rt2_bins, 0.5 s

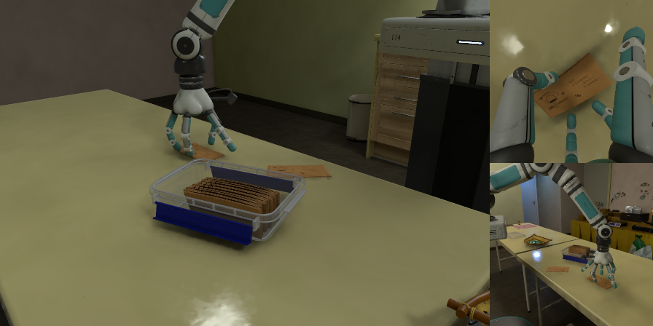R 593 -278 27, 0 0 -100, 96 28 0, 76, tips 0 -47 146, 106 -34 135, 27 37 146, -27 37 146, -106 -34 135. Camera 875 628 357, -39 -84 -38, -90 43 -3

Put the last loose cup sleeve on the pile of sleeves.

0 98 171 151 128 128 168 122 128 128 128 131 128 125 128 128 128 128 128 128 126 127 126
